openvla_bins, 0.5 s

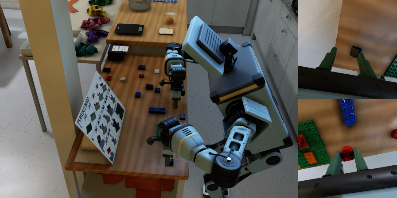R 150 32 1695, -1 78 63, 9 -63 77, 30. L 86 282 1404, -1 78 62, 8 -62 78, 52. Base. Camera 1164, 1 -78 -62

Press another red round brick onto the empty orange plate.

135 195 64 128 128 128 1 128 128 128 128 128 128 121 128 128 128
